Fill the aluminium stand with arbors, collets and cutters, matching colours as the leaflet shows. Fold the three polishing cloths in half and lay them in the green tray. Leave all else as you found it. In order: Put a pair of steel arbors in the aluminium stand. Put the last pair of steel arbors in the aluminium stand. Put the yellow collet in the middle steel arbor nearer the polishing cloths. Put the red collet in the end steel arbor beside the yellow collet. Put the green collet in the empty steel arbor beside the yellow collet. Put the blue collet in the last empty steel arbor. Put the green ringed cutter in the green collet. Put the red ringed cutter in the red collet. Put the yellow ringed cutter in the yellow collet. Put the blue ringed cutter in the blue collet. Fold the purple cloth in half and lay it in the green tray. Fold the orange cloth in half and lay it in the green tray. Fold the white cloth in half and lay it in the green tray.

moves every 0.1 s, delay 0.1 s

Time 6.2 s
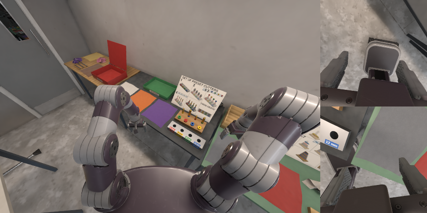C548 R607656325499600499600501499094e575547291 L459682353500600500600500500094e456564320 E500548

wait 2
B501501498
B507506489
B515513477
L498501501 B523520464
B530526452
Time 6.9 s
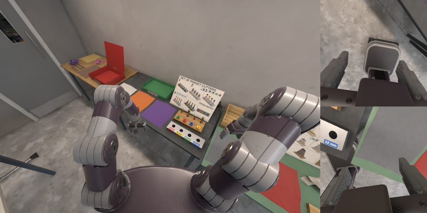C548 R606656326499600500600501499094e573547293 L458681354500600500600500500094e454564321 E500548

B537531442
B542534434
B546537428
B549539424
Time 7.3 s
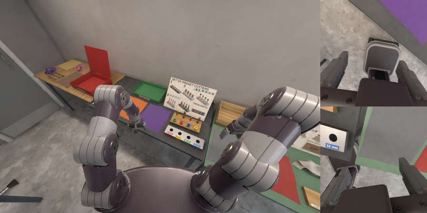C548 R607656325499600500600501499094e575547292 L459682354500600500600500500094e456564320 E500548

B549539424
B548539424
B545537429
B542534435
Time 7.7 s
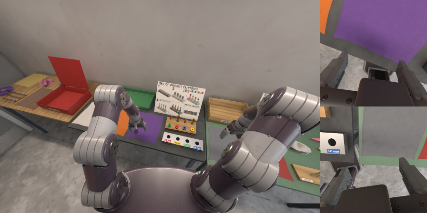C548 R607656325499600499600501499094e575547291 L459682353500600500600500500094e456564320 E500548

B537530443
B530525453
B522519464
B514512477
